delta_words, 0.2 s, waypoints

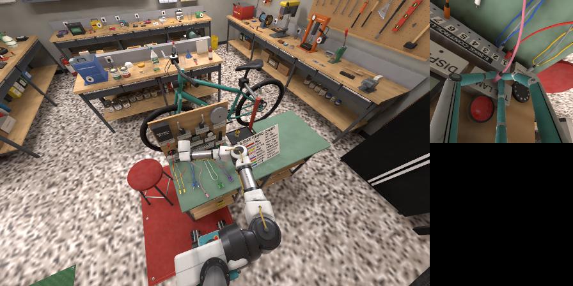R -274 1014 665, -23 87 44, -89 0 -46, 4, tips 0 -18 197, 4 1 200, -2 1 200. Base. Camera 1166, -1 80 59, 100 1 0

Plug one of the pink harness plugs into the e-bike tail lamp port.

R left 5 up 3 away 11 tipaway 0 open 44t500526490i460478475m537478477
